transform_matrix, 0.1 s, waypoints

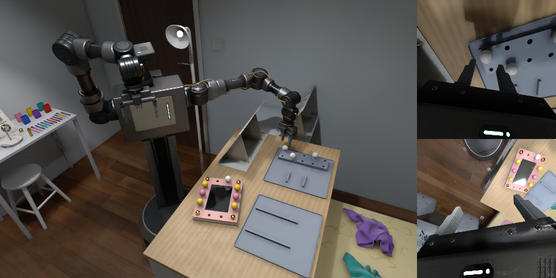R 383 -51 552, 0 0 -100, 0 100 0, 110. L 208 751 103, 0 0 -100, 95 30 0, 45. Base. Camera 1365 -7 1100, -79 18 -59, 27 96 -6
right matrix: -1.000 0.000 0.000 0.383 0.000 1.000 0.000 -0.051 0.000 0.000 -1.000 0.552; gripper: 0.110
left matrix: -0.298 0.954 -0.001 0.208 0.954 0.298 0.004 0.751 0.004 0.000 -1.000 0.103; gripper: 0.045
base: 0.000 0.000 0.000

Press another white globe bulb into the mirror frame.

left matrix: -0.299 0.954 -0.006 0.205 0.954 0.299 0.010 0.752 0.011 -0.002 -1.000 0.063
